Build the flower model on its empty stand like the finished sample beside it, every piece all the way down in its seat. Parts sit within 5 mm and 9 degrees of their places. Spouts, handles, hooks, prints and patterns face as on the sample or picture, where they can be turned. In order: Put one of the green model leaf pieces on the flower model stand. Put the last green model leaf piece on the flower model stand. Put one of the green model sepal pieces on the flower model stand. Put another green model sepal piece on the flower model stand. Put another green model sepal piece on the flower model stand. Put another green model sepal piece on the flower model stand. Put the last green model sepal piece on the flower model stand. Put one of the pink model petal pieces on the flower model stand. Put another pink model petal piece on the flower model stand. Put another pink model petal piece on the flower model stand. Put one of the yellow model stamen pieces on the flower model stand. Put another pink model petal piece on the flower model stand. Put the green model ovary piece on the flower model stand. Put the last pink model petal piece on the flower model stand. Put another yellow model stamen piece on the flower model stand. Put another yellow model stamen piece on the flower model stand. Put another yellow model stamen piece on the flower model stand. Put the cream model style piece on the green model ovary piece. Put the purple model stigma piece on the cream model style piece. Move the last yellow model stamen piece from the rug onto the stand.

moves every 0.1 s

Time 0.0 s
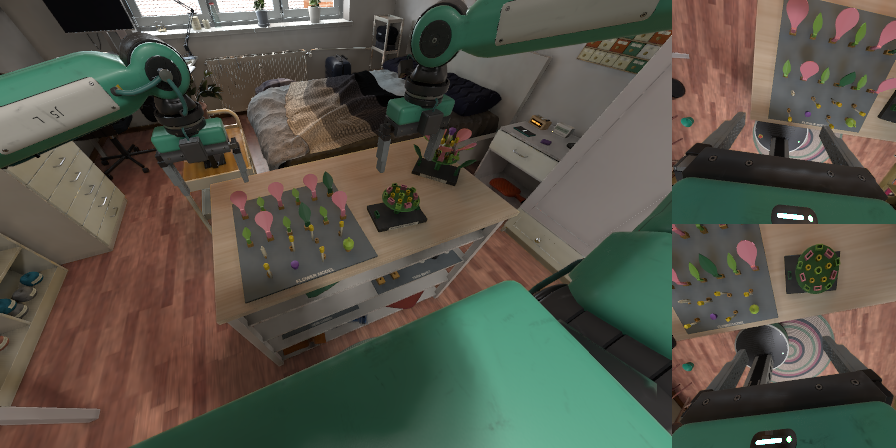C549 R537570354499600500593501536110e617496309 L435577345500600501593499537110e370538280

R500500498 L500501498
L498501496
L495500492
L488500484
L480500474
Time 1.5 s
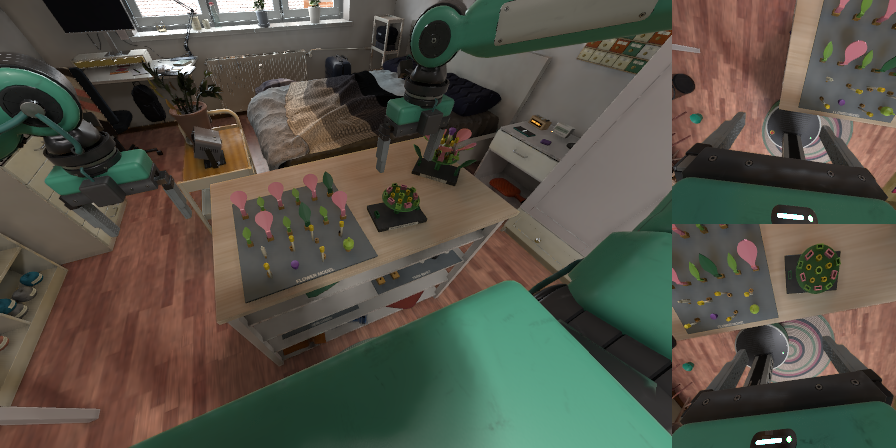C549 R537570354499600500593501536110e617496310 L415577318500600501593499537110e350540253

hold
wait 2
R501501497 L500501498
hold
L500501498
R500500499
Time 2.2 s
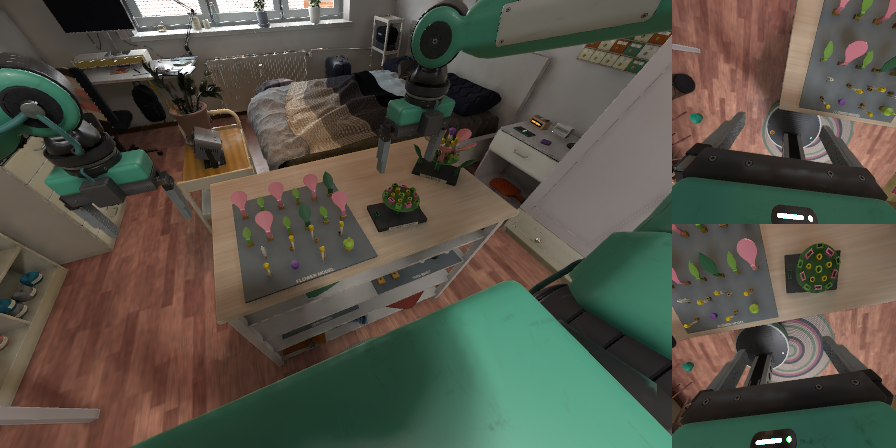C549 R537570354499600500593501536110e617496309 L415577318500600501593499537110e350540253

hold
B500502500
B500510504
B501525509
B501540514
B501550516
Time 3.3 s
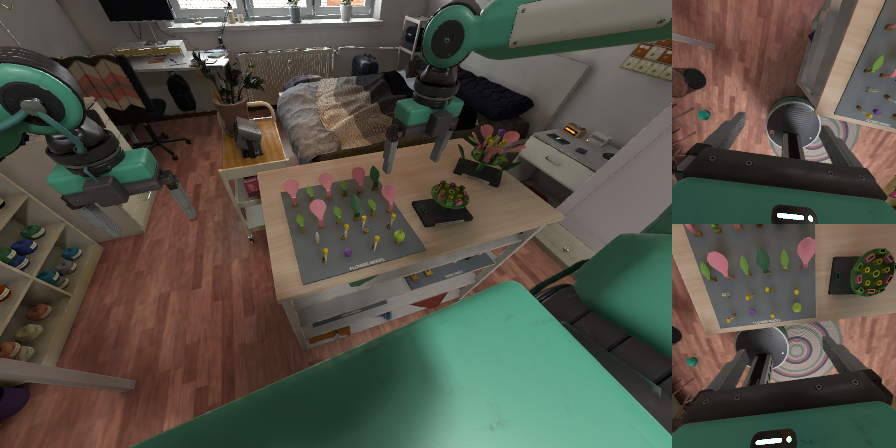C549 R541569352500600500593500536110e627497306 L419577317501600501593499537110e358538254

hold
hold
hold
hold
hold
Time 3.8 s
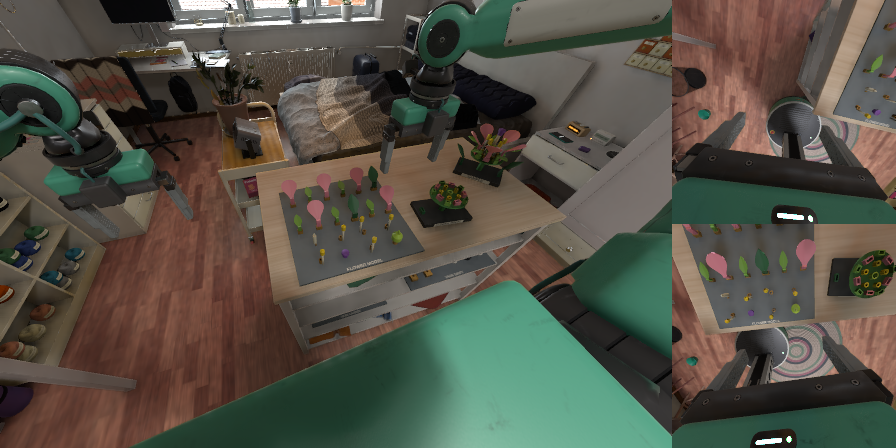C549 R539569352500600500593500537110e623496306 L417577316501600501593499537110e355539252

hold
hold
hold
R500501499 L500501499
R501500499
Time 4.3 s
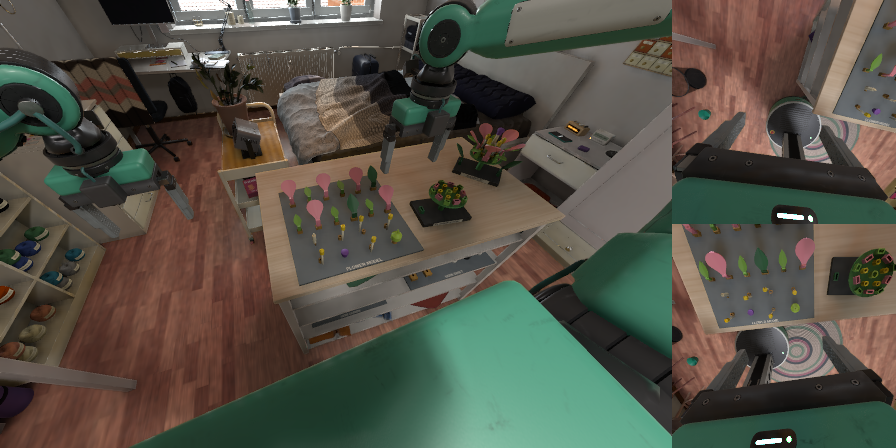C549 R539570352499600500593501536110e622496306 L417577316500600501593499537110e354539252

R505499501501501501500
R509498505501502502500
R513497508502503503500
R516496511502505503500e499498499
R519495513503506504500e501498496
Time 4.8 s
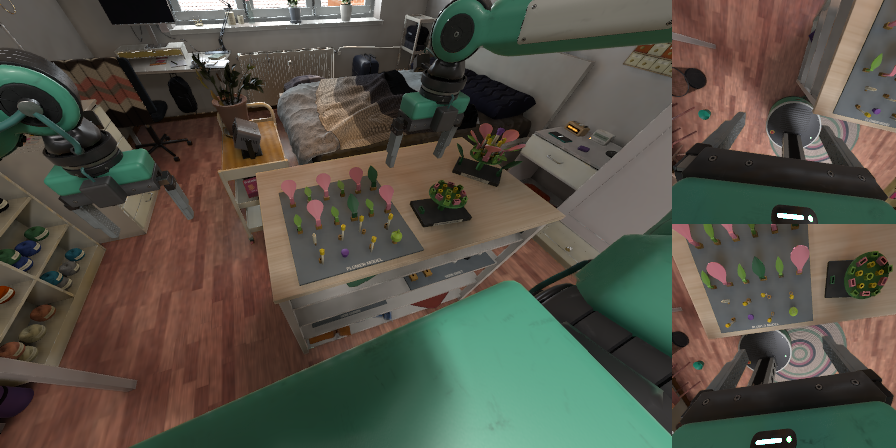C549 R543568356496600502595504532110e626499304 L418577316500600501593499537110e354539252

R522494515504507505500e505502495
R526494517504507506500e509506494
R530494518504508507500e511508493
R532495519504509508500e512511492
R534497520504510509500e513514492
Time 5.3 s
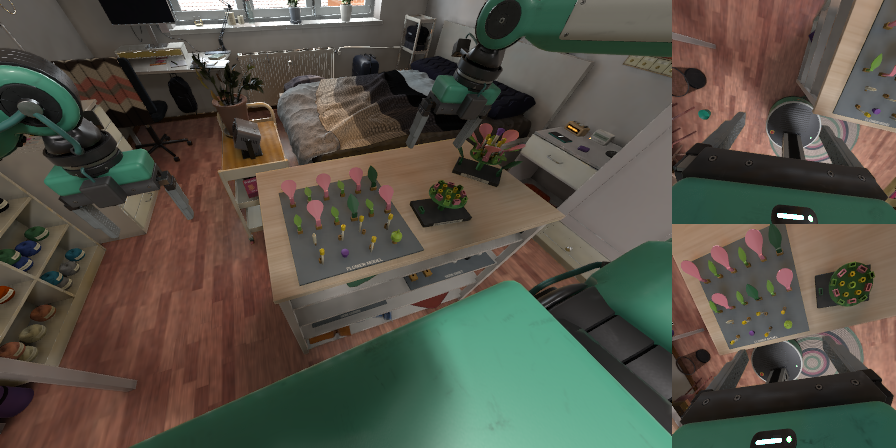C549 R556564366484598511597514519110e637507296 L417577316501600501593499537110e354539252

R537500520504510509500e514517492
R538502520504510509500e514520493
R538506520504509510500e513523495
R537511519503509510500e512524496
R534515518503509510500e509522497
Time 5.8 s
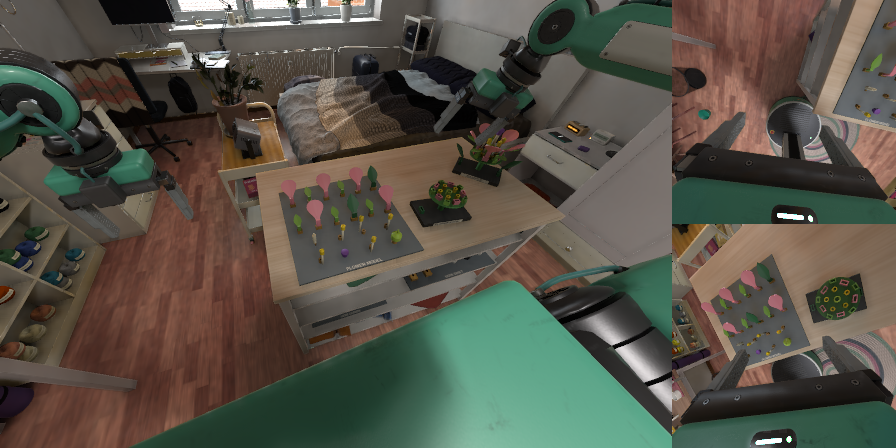C549 R574566377469593521595531504110e649526290 L417577316501600501593499537110e354539252

R530520518503508511500e507523499
R524525519502506511500e505528505
R516529519501505510500e503543515
R507533520501503510500e500553522
R498534522501502510500e496557527
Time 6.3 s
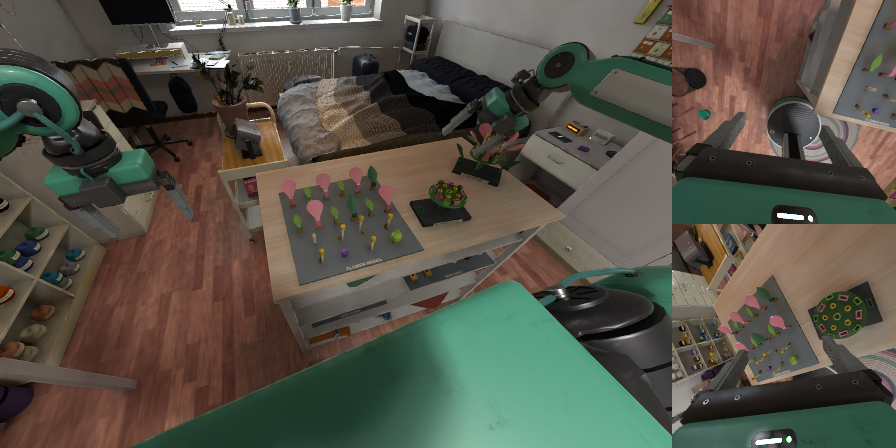C549 R583578390453584528586550495110e652542290 L417577316501600501593499537110e354539252

R488534523501500509500e491566535
R479534525500499508500e483569540
R474535525499497505500e476562543
R472538523497495502500e471549544
R472541520495493499500e467539544
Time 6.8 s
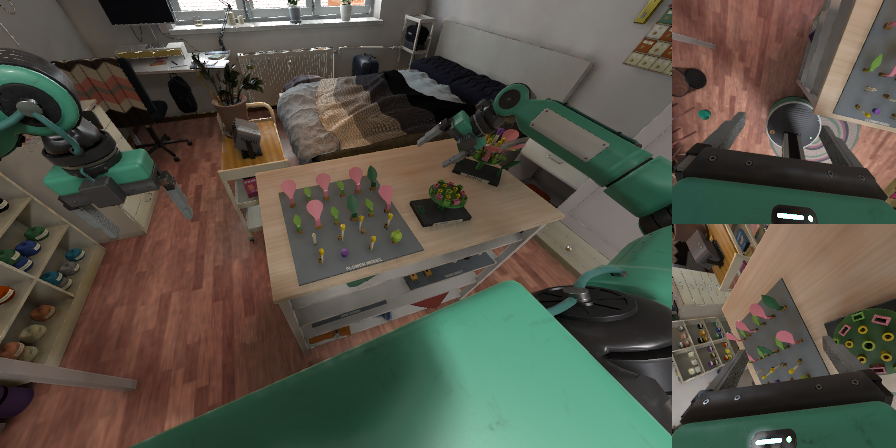C549 R572596404443578524580560497110e645567306 L417577316500600501593499537110e354539252

R471541518494492496500e463530545
R469539517494491494500e459522546
R468533515495490493500e457514546
R468527513495489491500e455507544
R469520512496489490500e454500542
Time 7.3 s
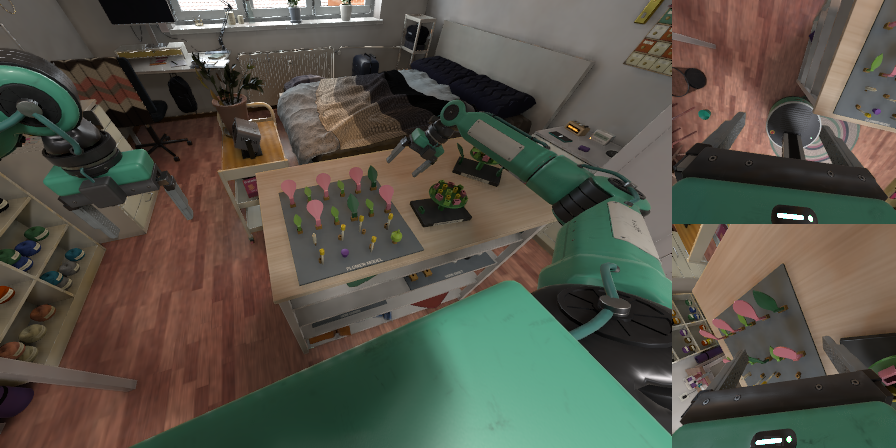C549 R554615413449586505586550506110e627576326 L417577316500600501593499537110e354539252

R471513512498490489500e453494541
R474508512499490488500e453491537
R477502512499491488500e454486533
R481498512500492488500e455483530
R485494511501492487500e457482525
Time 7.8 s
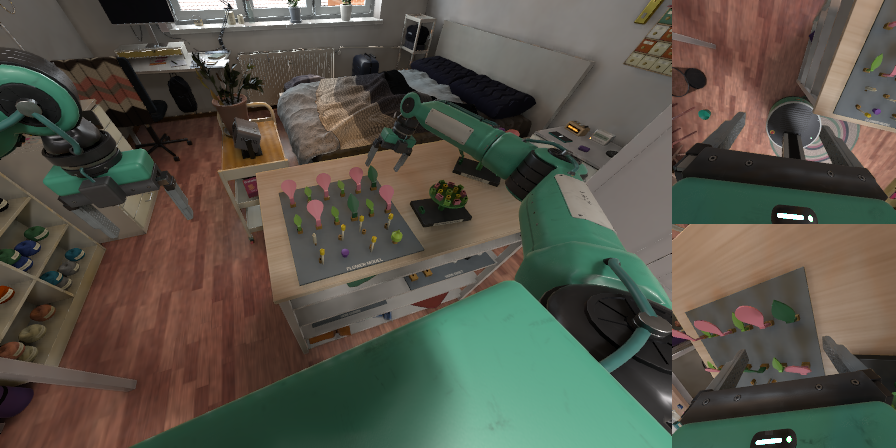C549 R540618420469595495593531520110e608570342 L417577316500600501593499537110e354539252

R490492510501493487500e458481523
R494490509500495488500e460480520
R497488508500497489500e463483516
R499487507501498490500e466484514
R501489506501498491500e469483512
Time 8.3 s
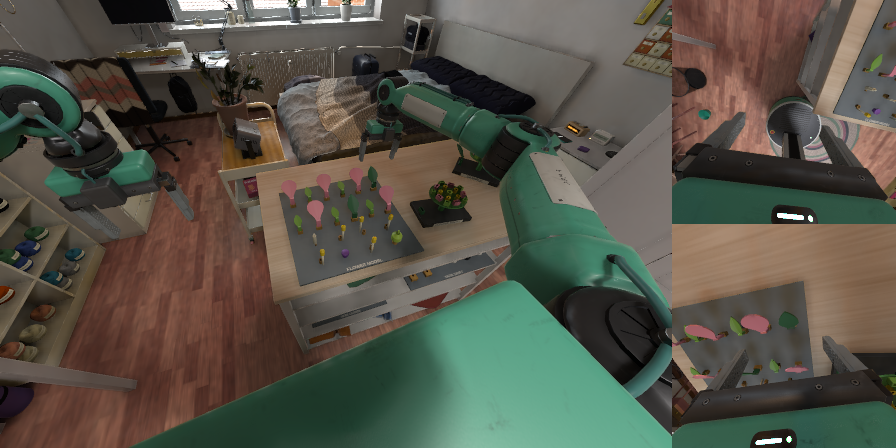C549 R536613425491599494595510529110e595561349 L418577316501600501593499537110e354539252

R502491504501499492500
R503491504501500494500
R502493502500499496500
R502497500500499497500
hold
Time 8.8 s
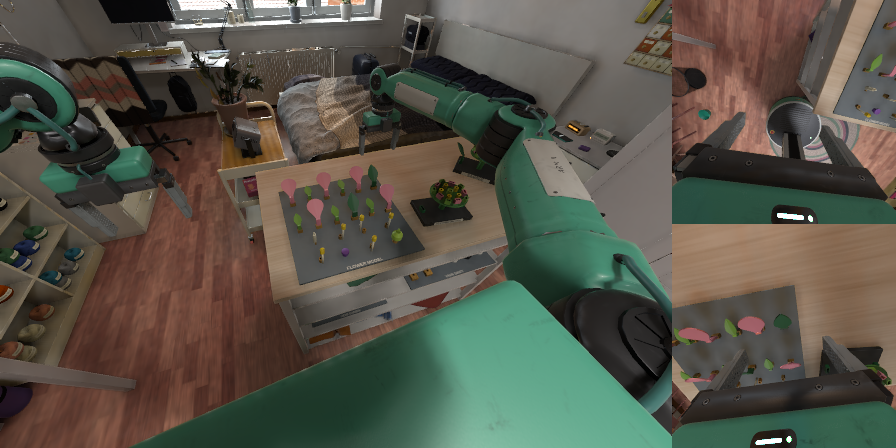C549 R537607428502600494595500531110e590554351 L418576316501600501593499537110e354538252

hold
R502501499
hold
hold
hold
hold
R502501499
hold
R502501499
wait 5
R501511499500500501460
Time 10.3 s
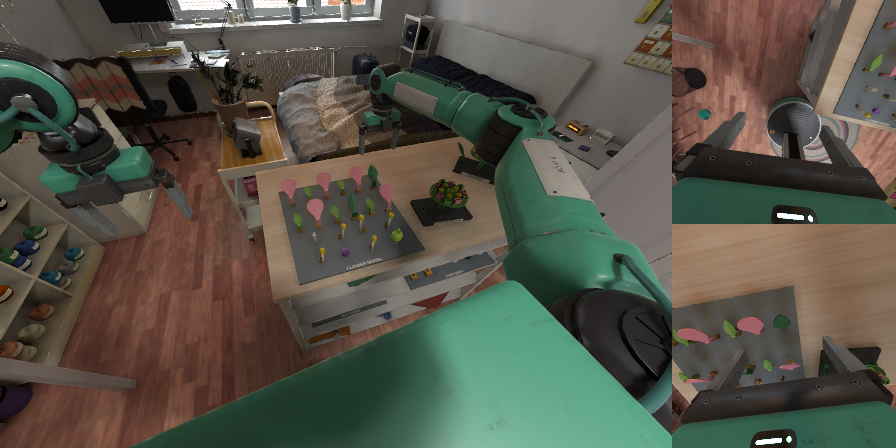C549 R537607428502600495595500531110e590554351 L418576316501600501593499537110e354538252

R501522499500501501460
R501532499500501501460
R500536499500500501470
R500534499
R501526499
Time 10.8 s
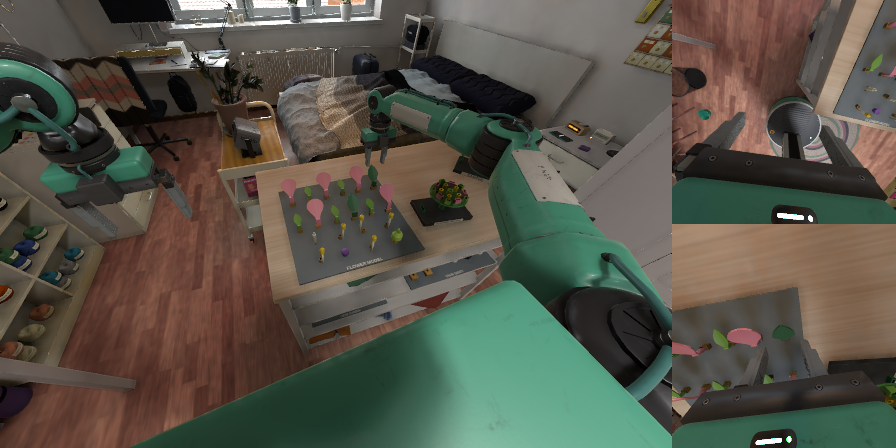C549 R536622428501600494595501530048e589562351 L418576316501600501593499537110e354538252

R502516499
R502509499
hold
R501501499
hold
hold
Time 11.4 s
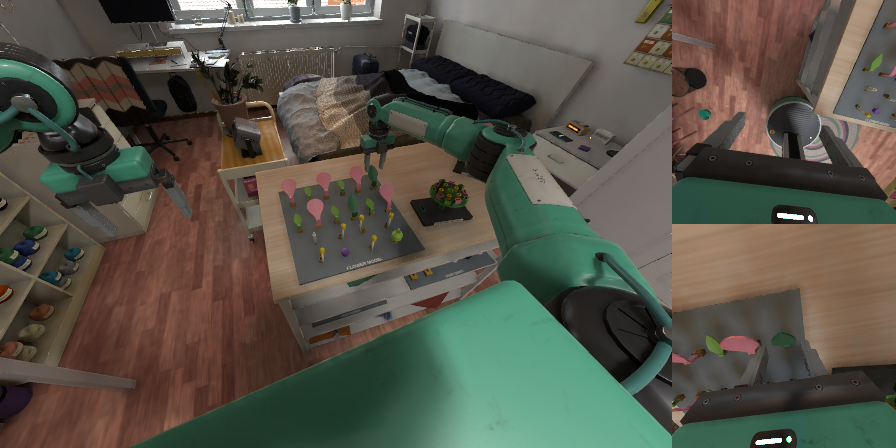C549 R536627428501600495595501530048e588564351 L418576316501600501593499537110e354538252

R502506498
R502512498
R502516498e484504504
R501517498501501501500
R501513499
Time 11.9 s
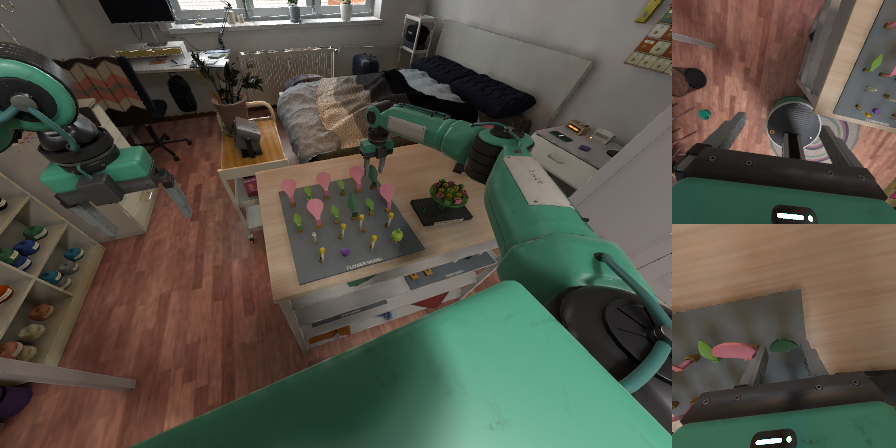C549 R536632428500600495595501530048e588565351 L418576316501600501593499537110e354538252

R501509498500500500500
R501505498
hold
hold
R502500499500500500460
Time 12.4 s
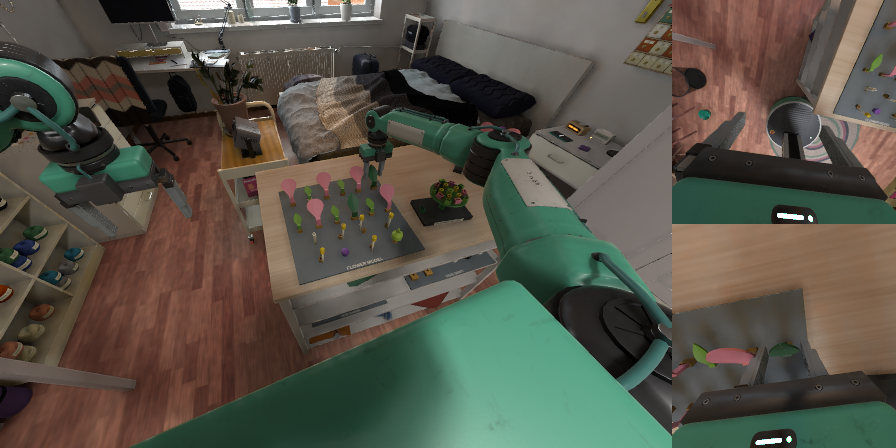C549 R536635428500600495596501530048e588567351 L418575316501600501593499537110e354538252

R502500499500500500460
R501500499500500500460
R501500499500500500490
R501500499501500501490
R501500499501500501490
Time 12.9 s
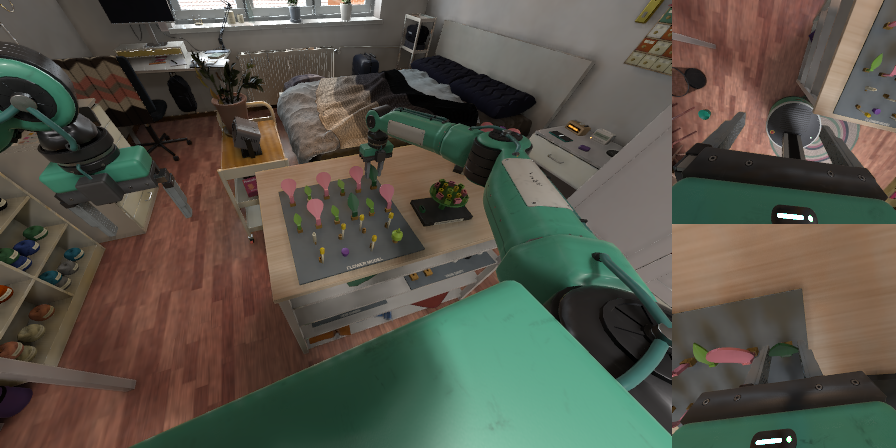C549 R536635428500600495596501530039e588567351 L418575316501600501593499537110e354538252

R501501499500500500500
R501501499
hold
hold
hold
R502499499
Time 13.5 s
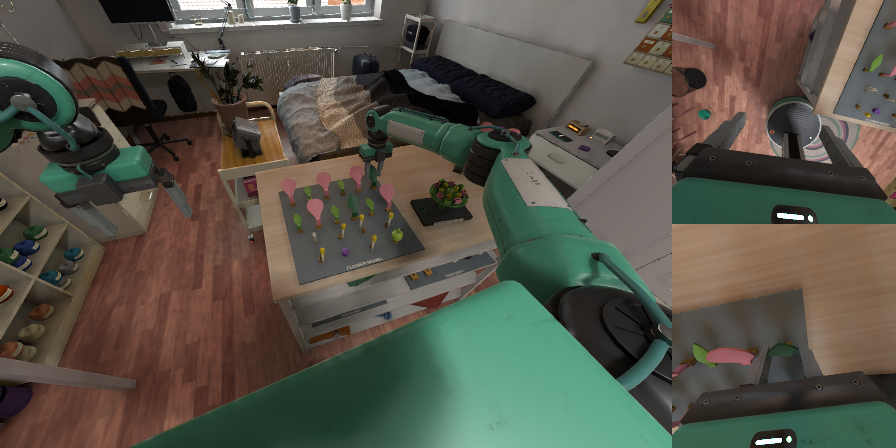C549 R536635428500600495596501530039e588567351 L418575316501600501593499537110e354538252

R502496499
R502489499
R503481498500498500500
R507471493500493500500
R513463486501487501500
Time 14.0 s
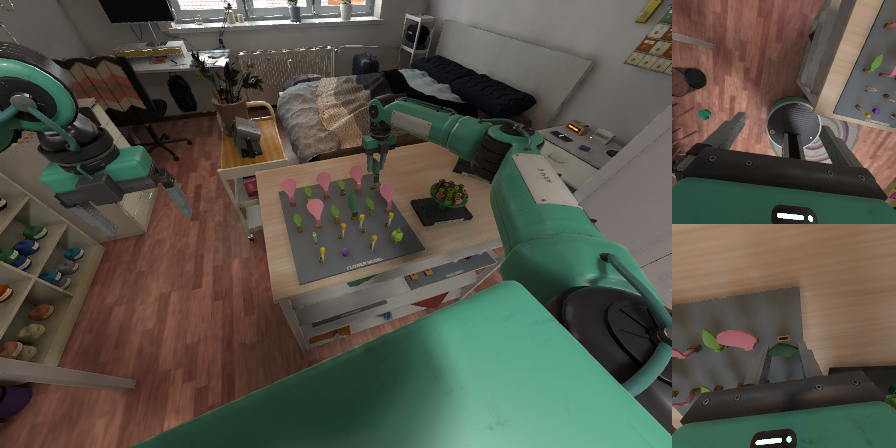C549 R538624426501600496593501536039e591563350 L418576316501600501593499537110e354538252

R523458476501476501500
R532457466501465501500e538480485
R539461458501456501500e545482478
R543467453500451501500e547489472
R543479453500450502500e543494470
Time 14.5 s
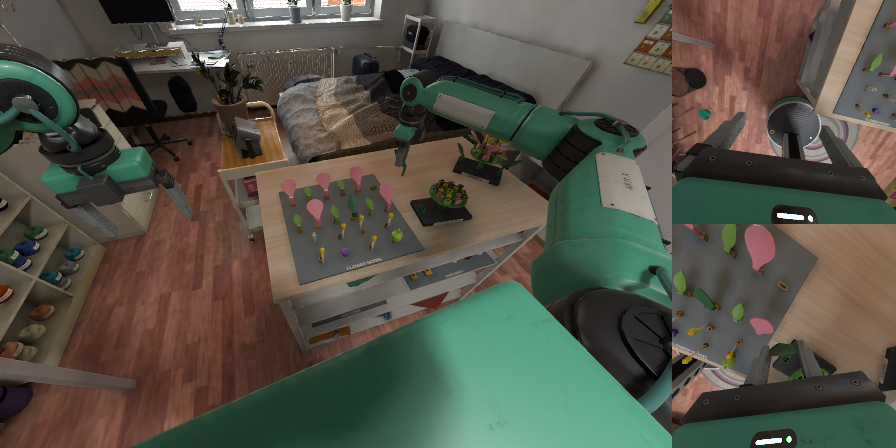C549 R556604406501600501545499589039e617555337 L418576316501600501593499537110e354538252

R541490455500453502500e539498469
R535500461499460501500e530502473
R528506469499467501500e520502480
R520508478499476501500
R513507486500485501500
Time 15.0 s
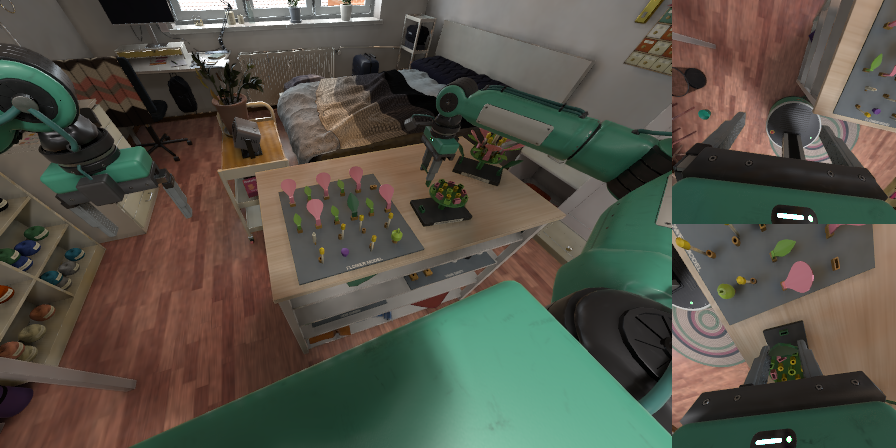C549 R570604390498600501486499599039e636555320 L417576316501600501593499537110e354539252

R507506492500492500500
R504504497
R503503499
hold
hold
R501501499
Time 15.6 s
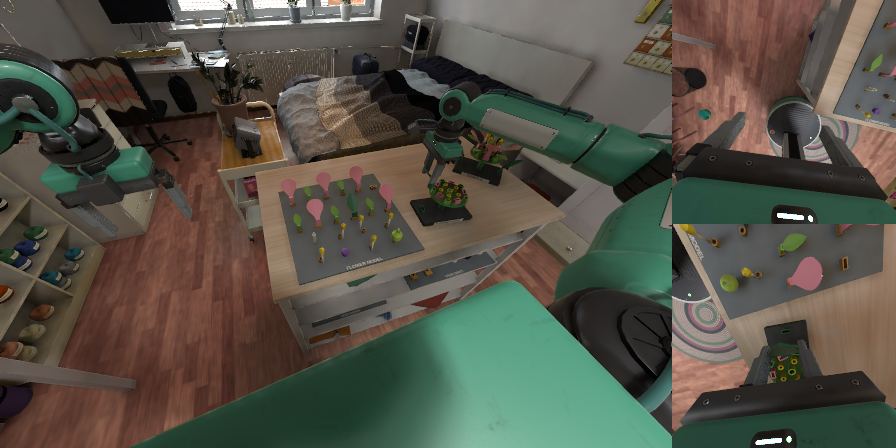C549 R571605389498600501481499598039e638555318 L417576316501600501593499537110e354539252

hold
hold
R502505499
R502511499
R503521499
R504529500
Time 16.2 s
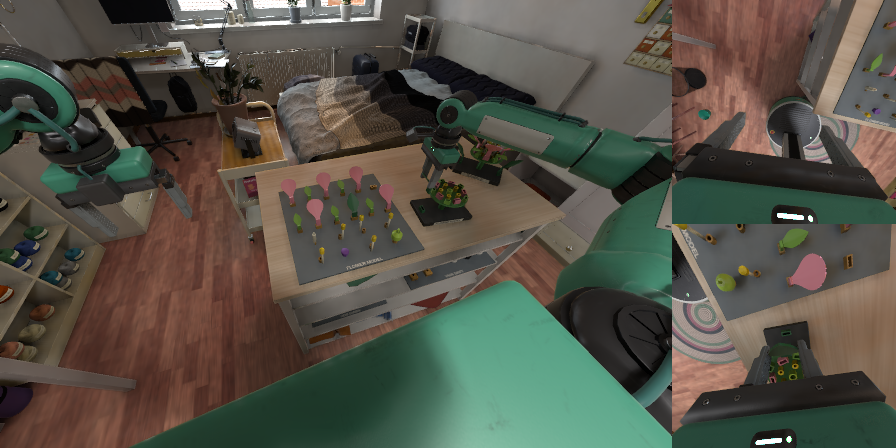C549 R572611389499600501481499598039e638556318 L417576316501600501593499537110e354539252

R504534500
R504534500500500500500
R503530499
R503523499
R503514500500500500500
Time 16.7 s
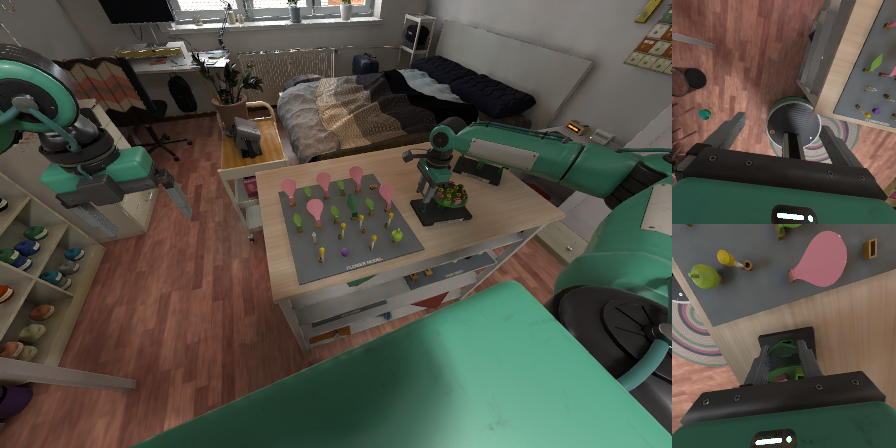C549 R573626389499600500481499598039e638560318 L417576316501600501593499537110e354539252

R502507500
hold
hold
R502501499
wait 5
R501502500
R501503500
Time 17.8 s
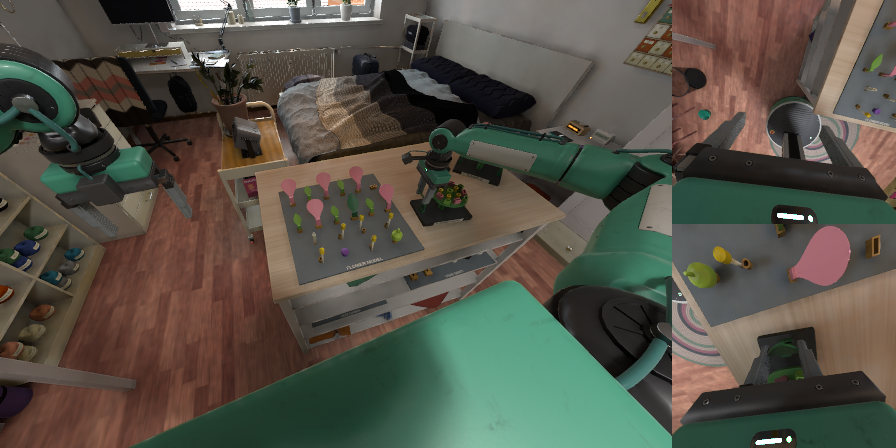C549 R573627389499600500482499598039e637560319 L417576316501600501593499537110e354539252

R502504500
R502504499
R501504499
R501505499
R501509499
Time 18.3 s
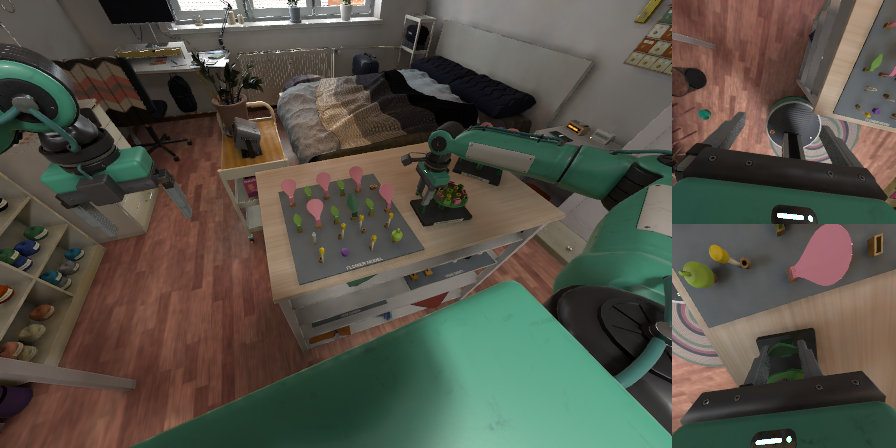C549 R573629389499600500482499598039e637561319 L417576316501600501593499537110e354539252

R502512499
R502513499
R501513499e490501512
R501509499
R503509499
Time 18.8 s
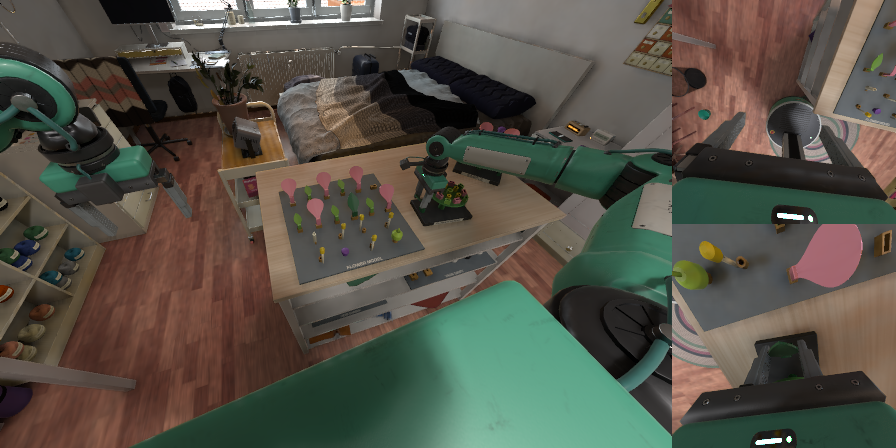C549 R573632390499600501481499598039e637560320 L417575316501600501593499537110e354538253

hold
hold
R504506499
R504503500500500500510
R504503500500500499509
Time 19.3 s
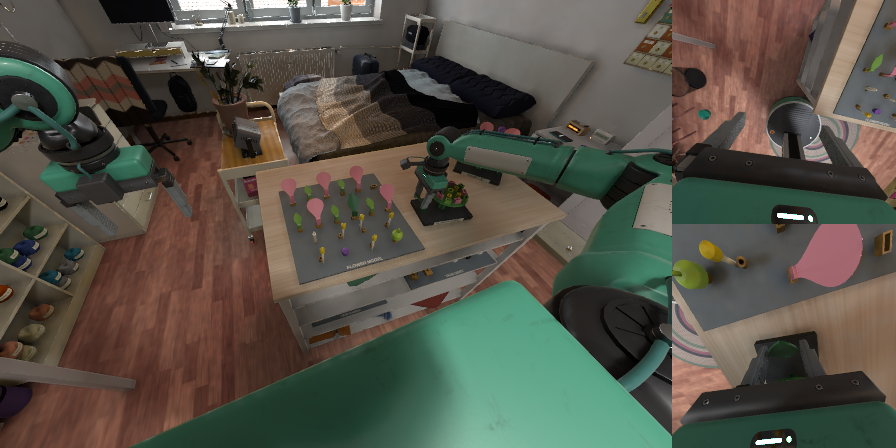C549 R573632390499600500481499598049e637560319 L418575316501600501593499537110e354538252

hold
R501500499500500500500
hold
R501500499
hold
hold
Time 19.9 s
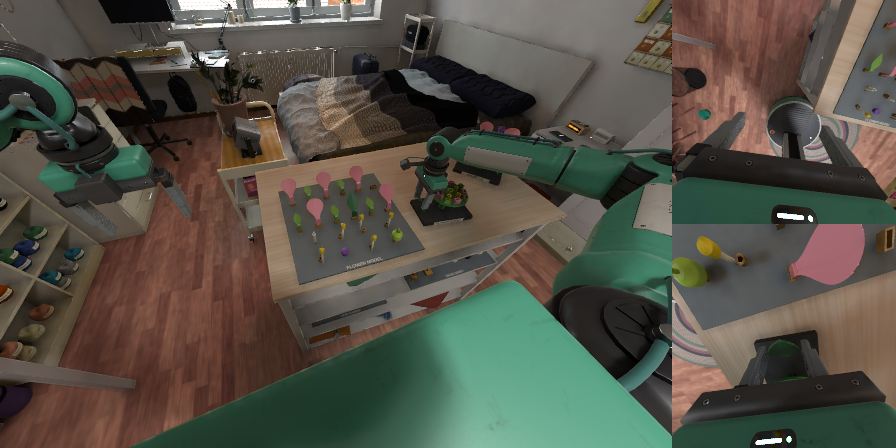C549 R573632389499600500481500598048e637560319 L417575316501600501593499537110e354538252

R501498499
R501494499
R500485499
R499476500500502500500
R491471500500508500500
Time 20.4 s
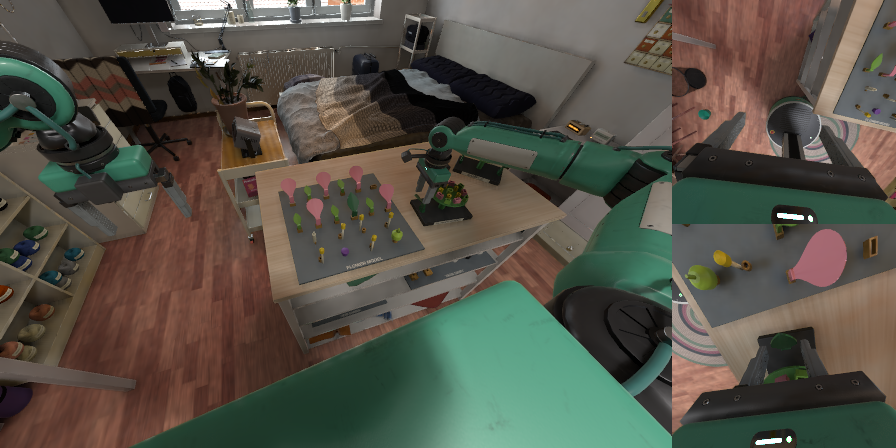C549 R572624389499600500484499599048e637559319 L417575316501600501593499537110e354538252

R481472500500515500500
R466479499500525499500
R451486499500535499500
R440495498500543499500e458498540
R436501497499547499500e451498542
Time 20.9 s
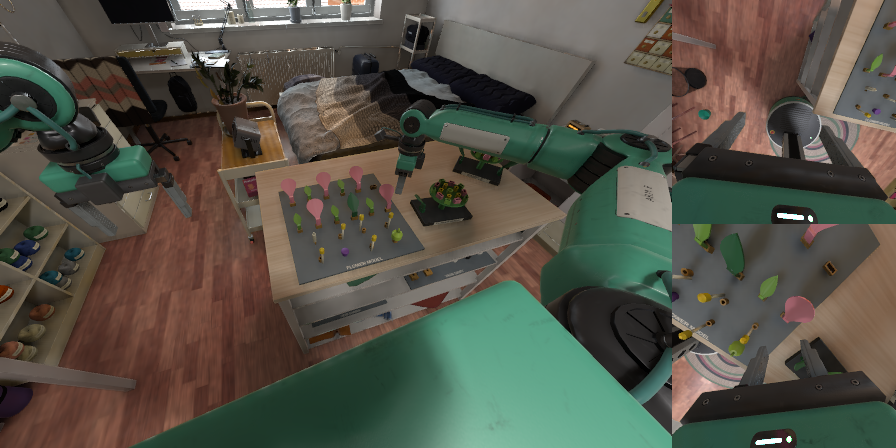C549 R548616389501600500542500591048e627558330 L417575316500600501593499537110e354538252

R436507497499547499500
R438512497499546499500
R447517498499540499500
R457519498500533500500
R470518498500524500500
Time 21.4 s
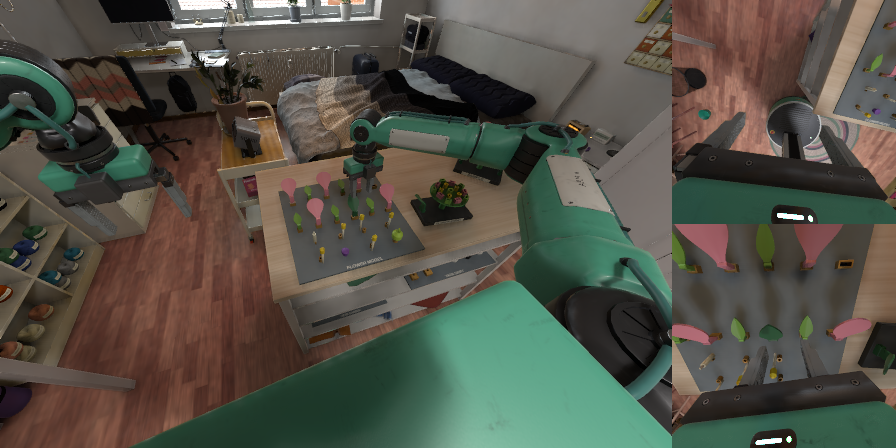C549 R519623388501600496592501540048e605561345 L418575316501600501593499537110e354538252

R481515498500515500500
R491511499500508501500
R497507499
R501503500
R502502499500500500500
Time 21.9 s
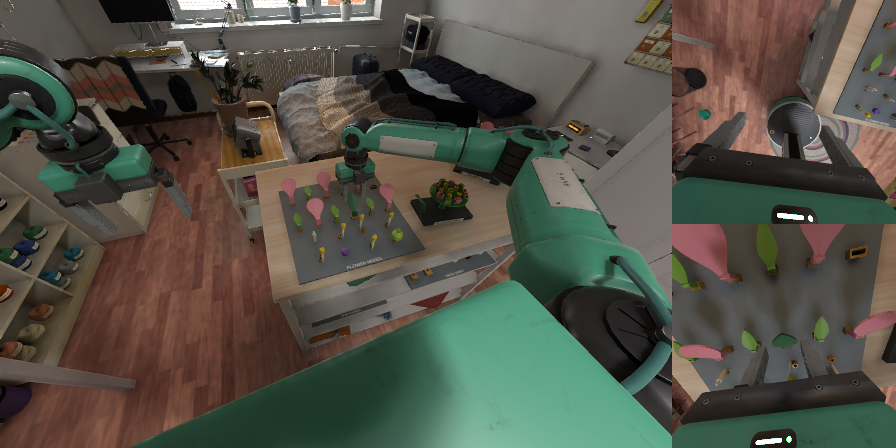C549 R515627388500600495595501530048e600564347 L418575316500600501593499537110e354538252

hold
hold
hold
R502506499e489499504
R503511498
R503516498500501500500
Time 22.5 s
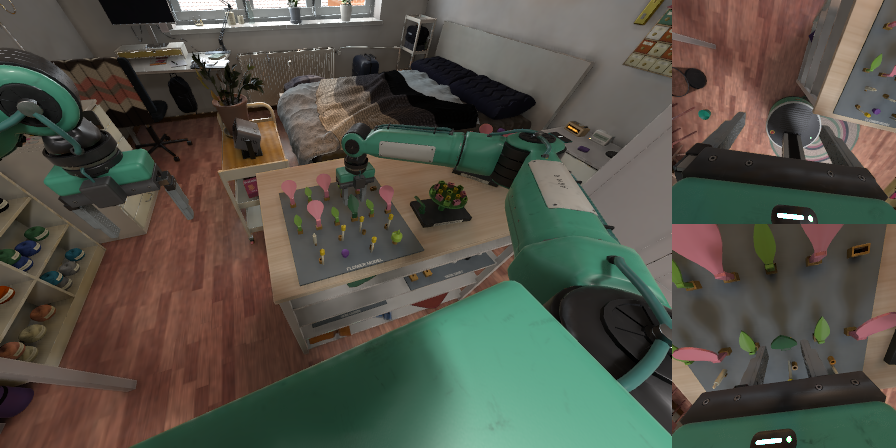C549 R515632387501600495595501530048e600565347 L418577316500600501593499537110e354539252

R502518498
R501514498
R502509498
R502504499
hold
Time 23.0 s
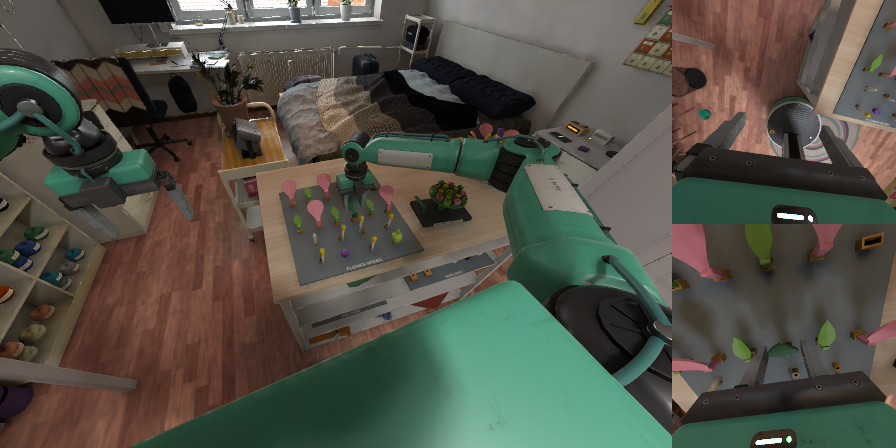C549 R515636387501600495596501529048e600568346 L418577316501600501593499537110e354539252

R501501499500500500460
R501501499500500500460
R501501499500500500460
R501501499500500500490
R501501499500500500490
R501501499500500500490
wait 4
R502499500
